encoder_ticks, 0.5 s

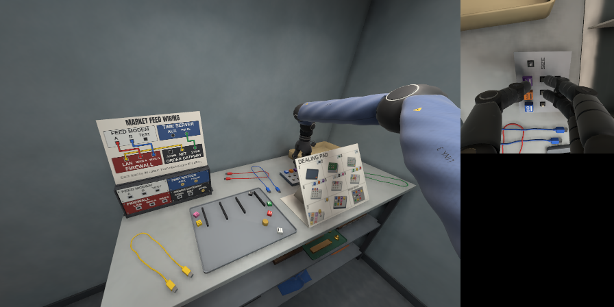R joints 110 19 -135 54 -72 38 -78, 1006 -322 74, -4 -1 -100, -94 -35 4, 22, tips 0 -23 177, 15 22 178, -15 22 178. Torso joints 549. Base. Camera 149 6 594, 88 11 -46, 12 -99 0
3299,2263,516,2660,1224,2475,1163,22,0,-23,177,15,22,178,-15,22,178,549,0,0,2048

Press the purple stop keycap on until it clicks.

3287,2263,516,2658,1230,2470,1166,22,0,-23,177,15,22,178,-15,22,178,549,0,0,2048
